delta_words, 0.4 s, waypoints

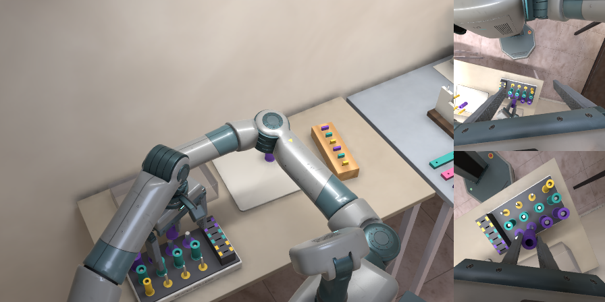R -222 1387 980, 1 100 0, -98 1 18, 36. L -145 1062 703, 0 100 0, -65 0 -76, 128. Base. Camera 1550, -3 74 68, 100 4 0

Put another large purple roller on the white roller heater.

R left 8 down 8 near 8 cw 1 close 36 L right 0 B500500500
